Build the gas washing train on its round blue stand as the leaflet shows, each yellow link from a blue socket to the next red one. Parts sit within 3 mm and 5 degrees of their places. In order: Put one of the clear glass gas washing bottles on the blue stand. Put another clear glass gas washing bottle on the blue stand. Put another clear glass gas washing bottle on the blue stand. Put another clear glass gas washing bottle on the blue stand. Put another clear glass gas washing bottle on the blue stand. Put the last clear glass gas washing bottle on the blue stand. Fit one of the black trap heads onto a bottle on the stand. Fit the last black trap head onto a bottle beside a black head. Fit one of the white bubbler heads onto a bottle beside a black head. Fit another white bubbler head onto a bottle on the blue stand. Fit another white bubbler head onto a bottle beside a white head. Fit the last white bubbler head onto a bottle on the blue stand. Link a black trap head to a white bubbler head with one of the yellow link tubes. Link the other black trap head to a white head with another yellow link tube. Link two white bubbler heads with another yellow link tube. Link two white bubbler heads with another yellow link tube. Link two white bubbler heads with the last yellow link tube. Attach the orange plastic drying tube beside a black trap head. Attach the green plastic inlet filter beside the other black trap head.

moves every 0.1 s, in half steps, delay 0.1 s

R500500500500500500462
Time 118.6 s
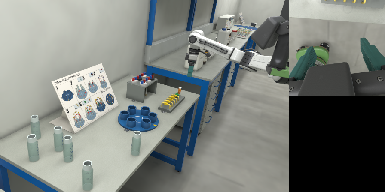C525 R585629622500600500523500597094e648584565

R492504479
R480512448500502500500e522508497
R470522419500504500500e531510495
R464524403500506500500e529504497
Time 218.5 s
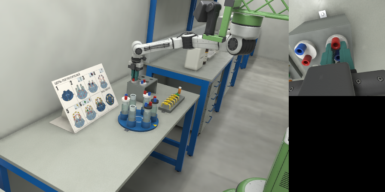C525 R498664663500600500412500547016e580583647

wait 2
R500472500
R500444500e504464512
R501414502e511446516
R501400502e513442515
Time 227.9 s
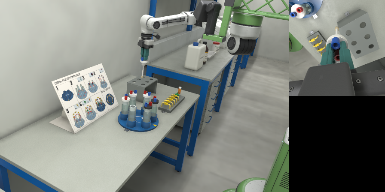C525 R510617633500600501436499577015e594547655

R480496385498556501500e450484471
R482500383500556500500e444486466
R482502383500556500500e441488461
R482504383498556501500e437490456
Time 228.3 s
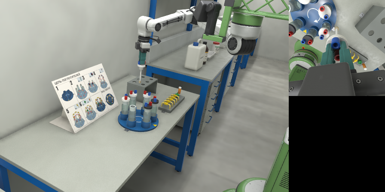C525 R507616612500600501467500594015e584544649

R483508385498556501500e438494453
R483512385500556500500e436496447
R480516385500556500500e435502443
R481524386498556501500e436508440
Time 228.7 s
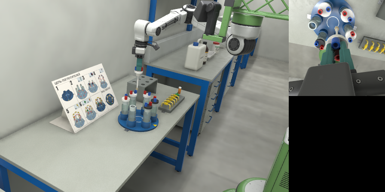C525 R503619585500600501511499599015e571542639

R484534394498554501500e437518439
R487544416498542501500e450524450
R491550445500530500500e466526465
R496534473500516500500
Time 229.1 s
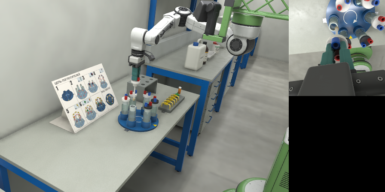C525 R500625566500600500541500591015e558545626

hold
hold
hold
hold
R500506500
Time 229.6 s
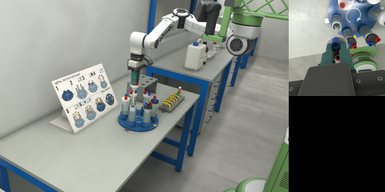C525 R500629563500600500547500588015e556548624

R500514500
R500526500
R500536500
R502558499
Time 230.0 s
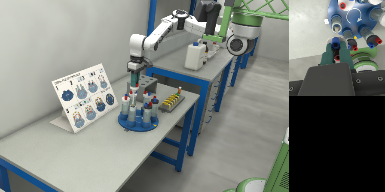C525 R500632563500600500547500588015e555549624

R502574499e493542497
R503582500e492546496
R500574500e493542493
R500558500
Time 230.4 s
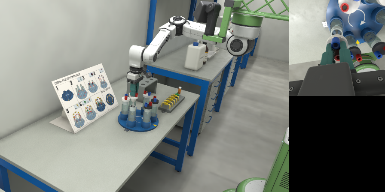C525 R500648563500600500547500588015e554558623

R500544500
R500530500
R500530500
R500524500
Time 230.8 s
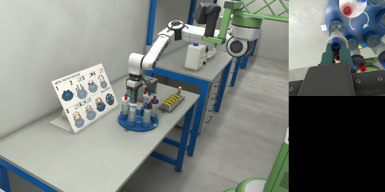C525 R500658563500600500547500588015e553565622

R500516500
hold
R502502499
hold
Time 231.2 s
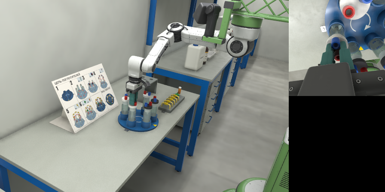C525 R500661563500600500547500588015e553567622

hold
R500502500500500500517
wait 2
R502500499
R502496499
R500488500500500500506
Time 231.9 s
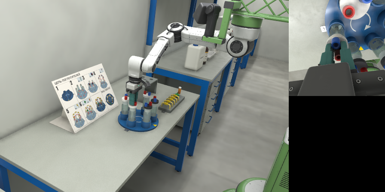C525 R500661563500600500547500588018e553567622

R501464502
R510444508
R536440526e528454536
R565452547e549454559
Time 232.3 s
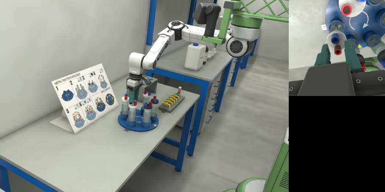C525 R501654563500600500547500588032e554564623

R585470562e564462570
R592486568e573470573
R594498571e579480571
R592504575e583484566
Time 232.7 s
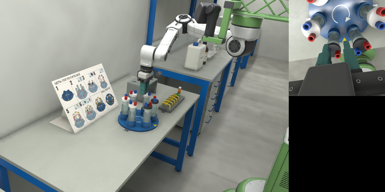C525 R514647573500600500547500588028e566555637

R588514577499498498500e587490561
R582518582e591492556
R577526585e592500550
R571532587e594502547
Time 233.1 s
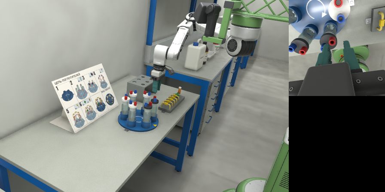C525 R532649589500600500547500588028e584553651

R565538589e591510539
R559544591e586514532
R556550590e583518527
R550556589e573524520
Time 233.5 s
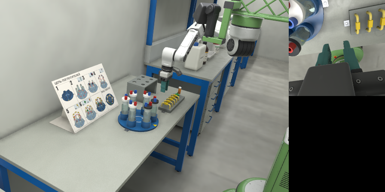C525 R547657610500600500546500589028e603555659

R547566584e566530517
R542574573e561554513
R530576553501498502500e553576509
R517568532e544586503
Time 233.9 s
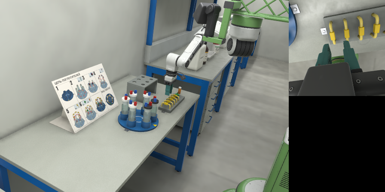C525 R557671627500600499546500589028e617562663

R508542514e524556500
Re509526499
hold
R500500500
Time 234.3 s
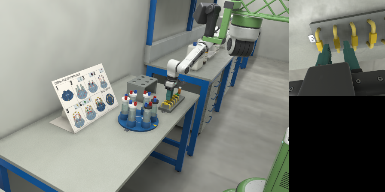C525 R559680632500600500546500589028e623574664

R500500500
R500512500
R500532500500502500500
R500542500500504500480e504546495
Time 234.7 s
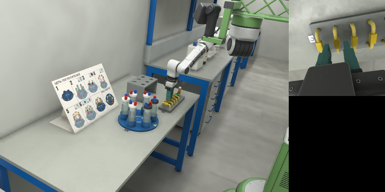C525 R559681632499600500546500589028e624575664

R502532499e504538495
R500516500e502522496
R500506500
hold
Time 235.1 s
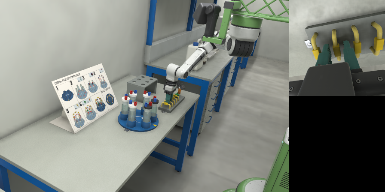C525 R559688632500600500547500588028e624581663

hold
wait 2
R500498500500500500496
hold
hold
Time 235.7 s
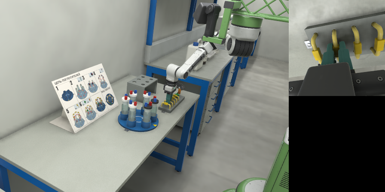C525 R559688632500600500547500588012e624582663

hold
R500478500
R499454498
R495428493500498500500
R489412484499494498500e489434505
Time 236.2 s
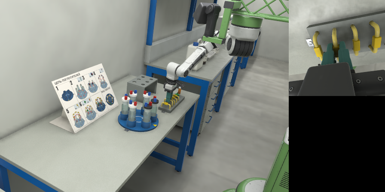C525 R559685632499600500547500588012e625579663

R476408466499490498500e468430503
R464414449502486499500e453438499
R457420439500484500500e444446493
R455422436500484500500
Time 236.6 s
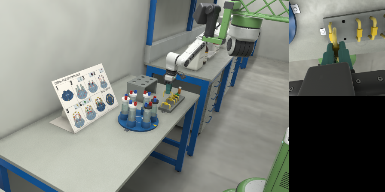C525 R556668627500600500543500590012e620566664

R454426435500484500500
R452428431500484500500
R449434428499484498500
R448440426499482498500e424466472
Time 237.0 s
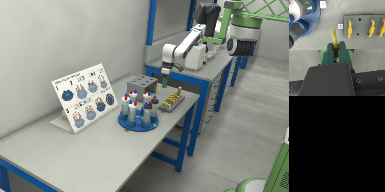C525 R545650612500600500531500595012e607556661

R445448421500482500500e416470464
R443456418500484500500e416476461
R440470415500484500500e413490456
R439482413500484500500e412500452
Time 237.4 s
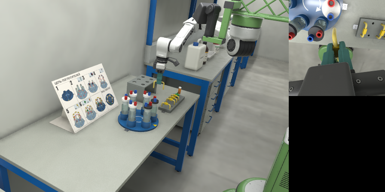C525 R536640598500600500520500598012e590550653

R438496412498482501500e413512446
R437508410498482501500e414518441
R436516413500484500500
R440522415500486500500
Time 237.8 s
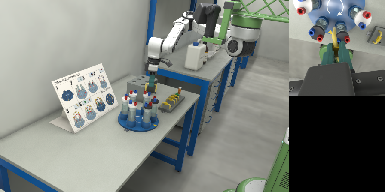C525 R523637579500600500508500600012e572552642

R452532431501488502500
R466536451500492503500
R483524475498496501500e478514476
R494510492e493500490
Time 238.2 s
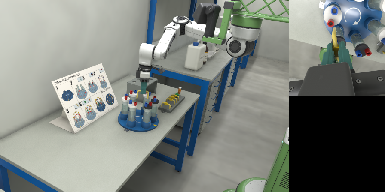C525 R511644562500600500498500600012e559559630

Re499498498
hold
hold
hold
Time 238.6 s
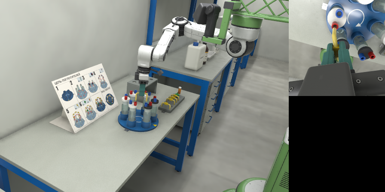C525 R511645561500600500497500600012e558559628

hold
hold
R500504500
R500508500
R502512499
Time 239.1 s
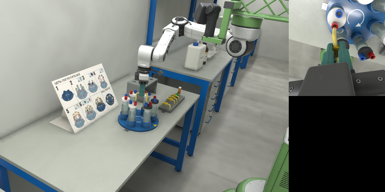C525 R511645561500600500497500600012e558560628

R502512499
R500512500
R500510500
R500510500
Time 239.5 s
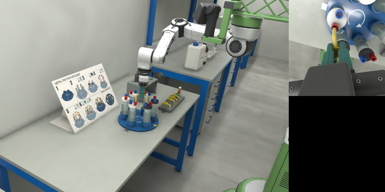C525 R511648561500600500497500600012e557561628

R500510500
R500512500
R500512500
R500512500
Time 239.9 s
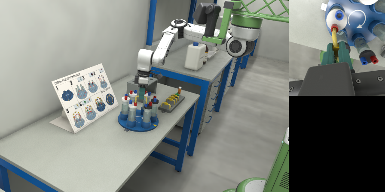C525 R511650561500600500497500600012e557563628

R500512500
R502508499
R502504499
hold
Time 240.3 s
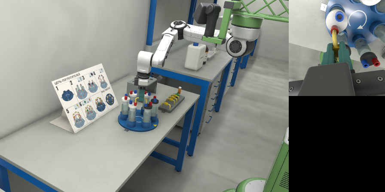C525 R511653561500600500497500600012e557565628

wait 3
R501502502500500500515
hold
hold
R500500500
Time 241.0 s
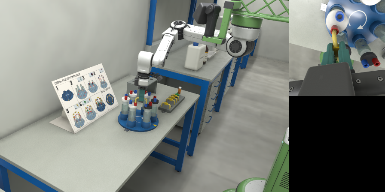C525 R511653561500600500497500600012e557565628

R500496500
R500486500500500500506
R501464502e504472502
R503442505e507456507
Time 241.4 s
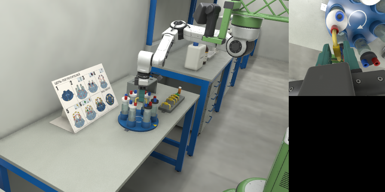C525 R511652561500600500497500600028e557564628

R521440527500506500500e527458528
R541456554500512500500e550460550
R558486579500516500500
R565502589500518500500
